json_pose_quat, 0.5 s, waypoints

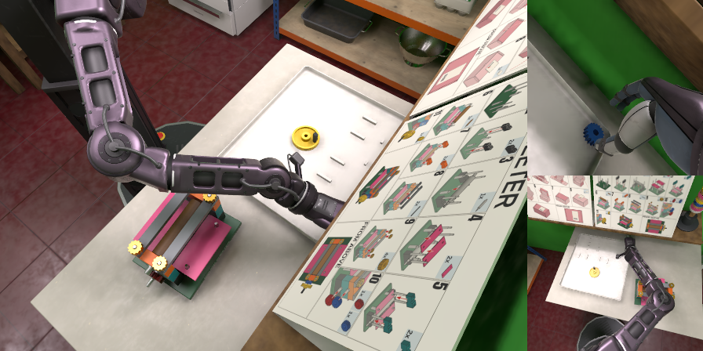R 486 -563 86, 29 -16 -94, 82 -47 34, 51, tips 12 7 105, 20 71 106, 6 71 105, -8 34 56, -18 33 50. Base. Camera 321 -810 802, 2 48 -88, 99 -13 -4
{"arm": {"position": [0.486, -0.563, 0.086], "rotation": [0.147, 0.852, 0.494, 0.087], "gripper": 0.051, "thumb": [0.012, 0.007, 0.105], "index": [0.020, 0.071, 0.106], "middle": [0.006, 0.071, 0.105], "ring": [-0.008, 0.034, 0.056], "little": [-0.018, 0.033, 0.050]}, "base": [0.000, 0.000, 0.000]}

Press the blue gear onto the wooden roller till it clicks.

{"arm": {"position": [0.492, -0.566, 0.081], "rotation": [0.149, 0.852, 0.494, 0.088], "little": [-0.017, 0.032, 0.049]}}
